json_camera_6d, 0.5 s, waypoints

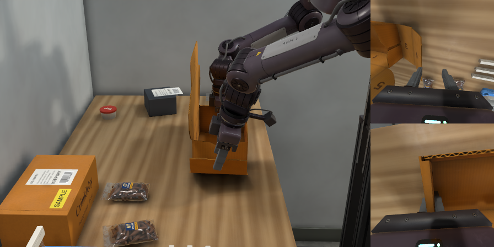R 130 6 1615, 2 91 42, -10 42 -90, 9. L 84 85 1143, -22 77 61, -9 60 -79, 50. Base. Camera 1501, -2 -91 -42
{"right": {"position": [0.130, 0.006, 1.615], "rotation": [0.995, 0.028, -0.097, -0.100, 0.422, -0.901], "gripper": 0.009}, "left": {"position": [0.084, 0.085, 1.143], "rotation": [0.972, 0.226, 0.059, -0.092, 0.601, -0.794], "gripper": 0.050}, "base": [0.000, 0.000, 0.000]}

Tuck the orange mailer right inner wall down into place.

{"right": {"position": [0.129, 0.007, 1.616], "rotation": [0.995, 0.029, -0.097, -0.100, 0.422, -0.901], "gripper": 0.008}, "left": {"position": [0.084, 0.130, 1.150], "rotation": [0.972, 0.227, 0.057, -0.094, 0.601, -0.794], "gripper": 0.060}, "base": [0.000, 0.000, 0.000]}
